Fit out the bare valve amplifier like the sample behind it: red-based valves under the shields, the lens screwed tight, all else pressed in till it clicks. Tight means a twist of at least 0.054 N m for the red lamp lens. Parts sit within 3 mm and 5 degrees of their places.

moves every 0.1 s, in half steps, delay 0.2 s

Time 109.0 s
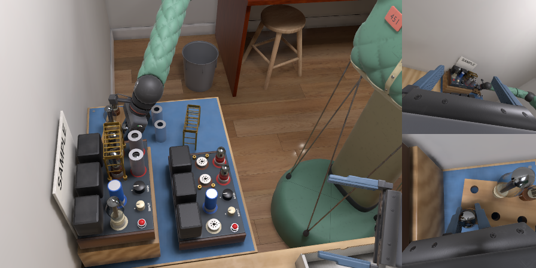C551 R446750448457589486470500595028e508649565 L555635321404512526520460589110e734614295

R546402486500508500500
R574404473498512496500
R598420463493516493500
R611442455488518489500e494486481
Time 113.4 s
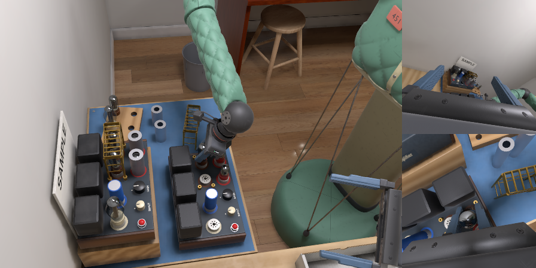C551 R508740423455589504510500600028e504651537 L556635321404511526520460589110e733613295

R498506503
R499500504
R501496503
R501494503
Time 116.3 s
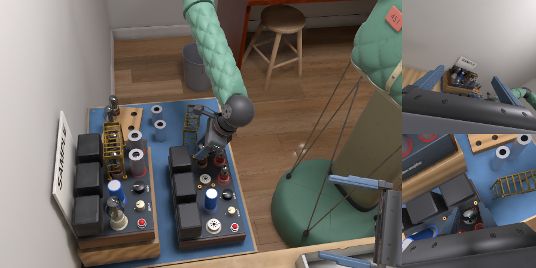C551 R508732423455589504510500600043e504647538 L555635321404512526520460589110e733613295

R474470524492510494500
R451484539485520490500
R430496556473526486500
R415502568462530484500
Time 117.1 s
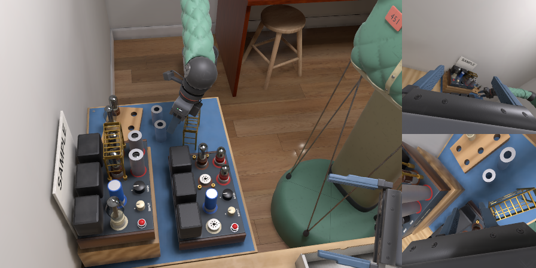C551 R486724439466593488538526589046e509646567 L555635321404512526520460589110e733613295

R397504580488542497500
R397502580493542493500
R402504583498542482500e503498507
R404506587504542469500e493494485
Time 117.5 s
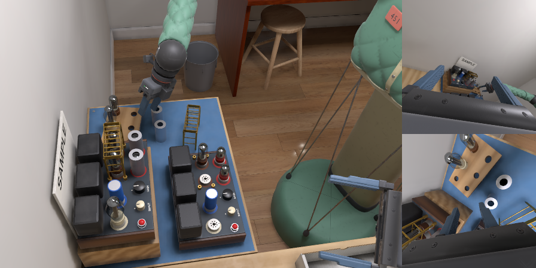C551 R464725455464592485562536570046e514648583 L555635321404512526520460589110e734614295

R413504581508540460500
R419504576508540457500
R433504563505534465500
R446510550501526477500
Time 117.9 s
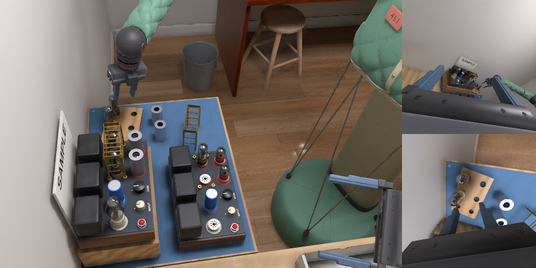C551 R444726473485599497587515547046e514647584 L555635321404512526520460589110e733614295

R465516534501516488500
R481520521501510496500
R494518508
R499510504
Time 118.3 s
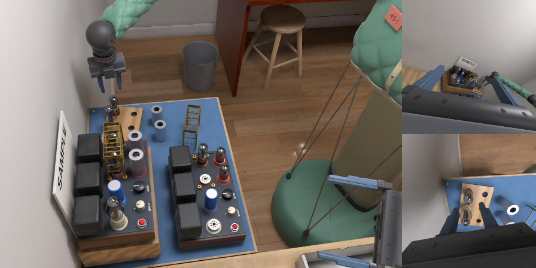C551 R434729482500600499595500532046e513649579 L555635321404512526520460589110e734614295

hold
hold
R502498501
hold
hold
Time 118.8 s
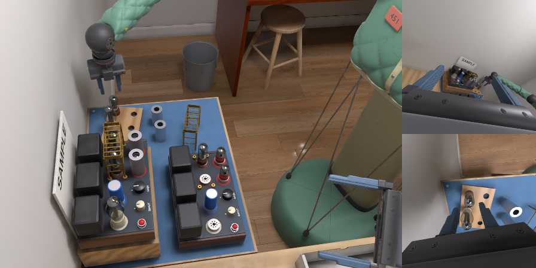C551 R433732482500600499595500531046e513650579 L555635321404512526520460589110e734614295

hold
R502508501
R503524502
R503546502
R502562504502500501500
R502566504
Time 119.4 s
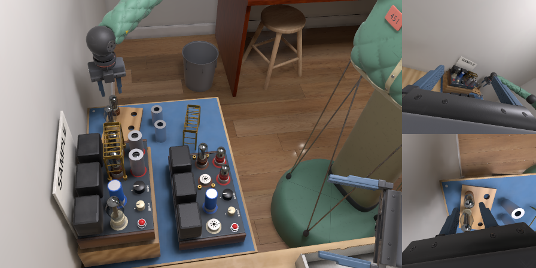C551 R433735482500600499595500531046e513651578 L555635321404512526520460589110e734614295

R501560503
R501548503
R502532501
R503518502
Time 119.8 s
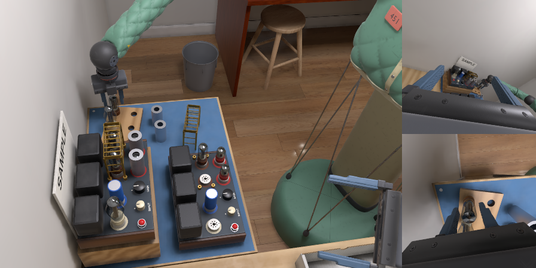C551 R433749482500600500595500531046e513657576 L555635321404512526520460589110e734614295

R502508504e493506478
R501500503
hold
hold
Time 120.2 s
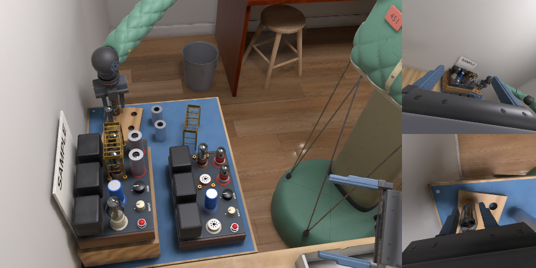C551 R434753482500600500595500531046e513659574 L555635321404512526520460589110e734614295

R502498501500500500472
hold
R501498503
hold
hold
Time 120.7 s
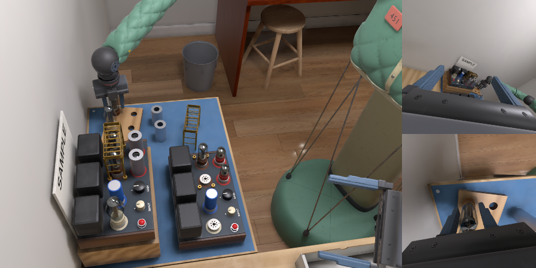C551 R434753482500600500595500531034e513658574 L555635321404512526520460589110e734614295

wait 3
R501488503
R501474503
R502452501
R503436502
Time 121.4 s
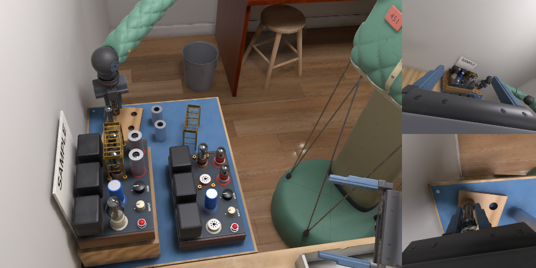C551 R434752482500600500595500531029e513658574 L555635321404512526520460589110e734614295

R506416499498498499500
R513404492498494499500
R536414469501482498500
R563434444501470498500
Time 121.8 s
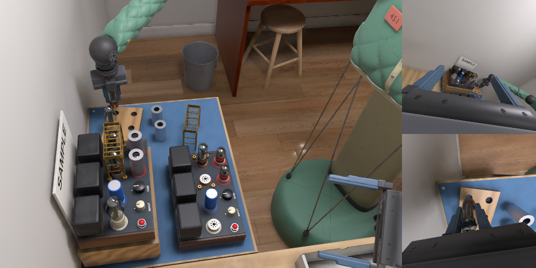C551 R434740482500600500595500531029e513653577 L555635321404512526520460589110e734614295

R585458422500458500500e487486469
R593470413500452500500
R599476408500450500500
R596476413498452499500
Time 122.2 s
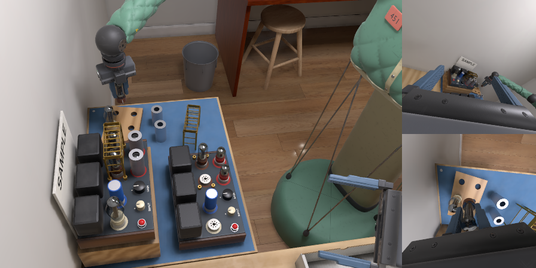C551 R445726471500600500587500550029e512647577 L555635321404512526520460589110e734614295

R601476409498450499500
R600476411498450499500e480496433
R600478411500450500500
R598476414500452500500
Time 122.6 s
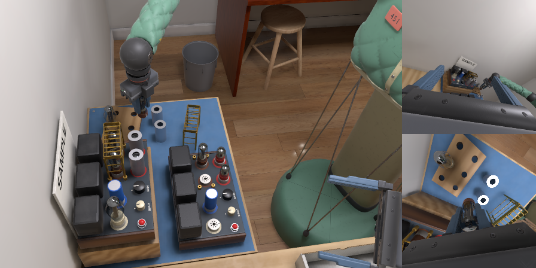C551 R466721451499600500563500578029e509646570 L555635321404512526520460589110e734614295

R600474411498450499500
R601476409499450497500
R597478411500452500500
R596478413500452500500e489498406
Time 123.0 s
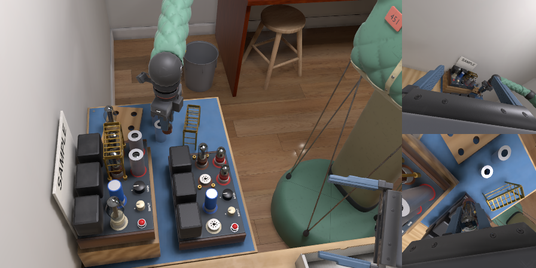C551 R487717432499600500531501595029e506645557 L555635321404512526520460589110e734614295

R586488423500456500500e493498408
R577506434498462499500e497510416
R551538457498476499500e501528438
R527564478498486499500
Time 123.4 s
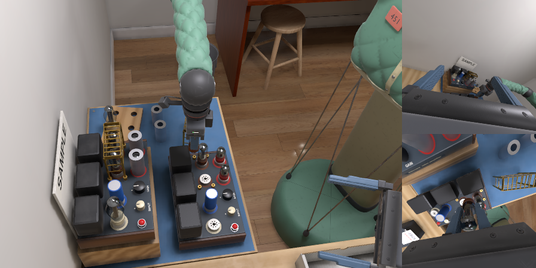C551 R507713413500600500496500600029e504644539 L555635321404512526520460589110e733614295

R509572497
R503560502
R501536503
R502518501
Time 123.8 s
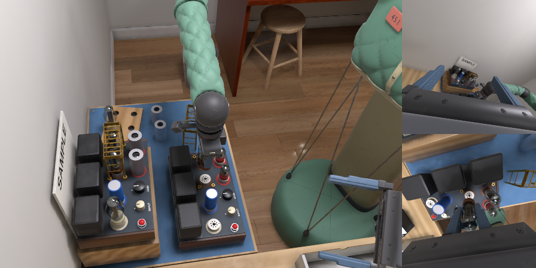C551 R514725406500600500484500599029e504650532 L555635321404512526520460589110e733613295

hold
hold
hold
hold
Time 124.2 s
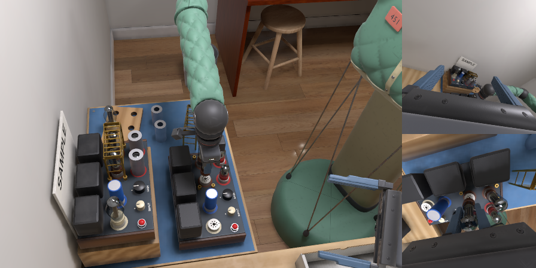C551 R514730406500600499484501599029e505653531 L555635321404512526520460589110e734614295

hold
R501510506
R503524507501498503500
R504528505
R503524502
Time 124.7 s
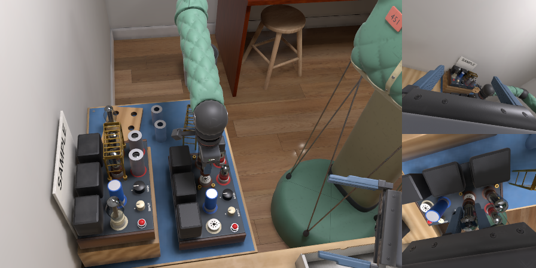C551 R514732407500600499484501599029e505653531 L555635321404512526520460589110e733613295

R501518503
R501510503
R501506503
R501506503
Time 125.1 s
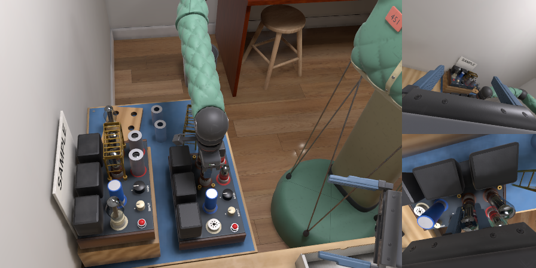C551 R514737407499600500483500599029e505656531 L555635321404512526520460589110e733614295

R501504503
R501500503
hold
hold
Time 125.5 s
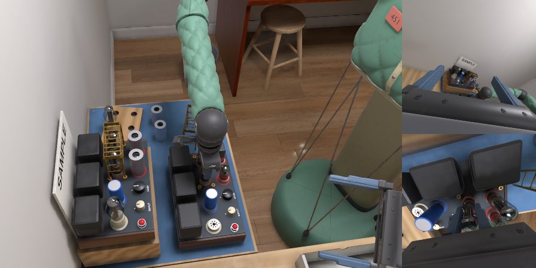C551 R514739407499600500483500599029e505657531 L555635321404512526520460589110e733613295

R501504503
R501510503
R501514503
R501514503
R501520503
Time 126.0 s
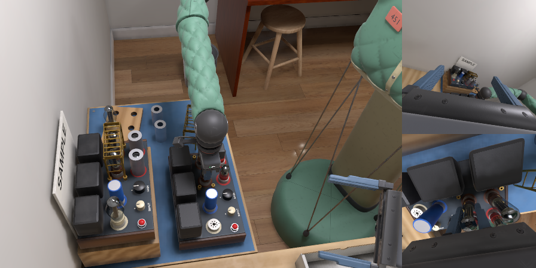C551 R514740407499600500483500599029e505658531 L555635321404512526520460589110e733613295

R499526504
R499528504
R499524504
R499516504
